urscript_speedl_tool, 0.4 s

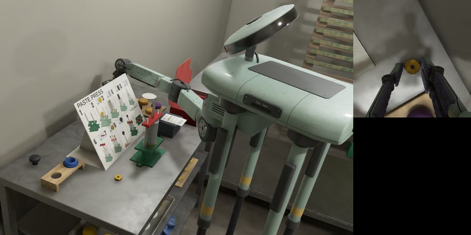R -255 849 1643, -23 96 -18, -62 0 79, 37. Base. Camera 1654, 6 46 88, 99 -13 0

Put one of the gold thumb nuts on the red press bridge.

speedl(in_tool([0.000, 0.000, 0.000, 0.00, 0.00, 0.00]), a=5)
rq_move(206)
set_base([0.000, 0.000, 0.000])
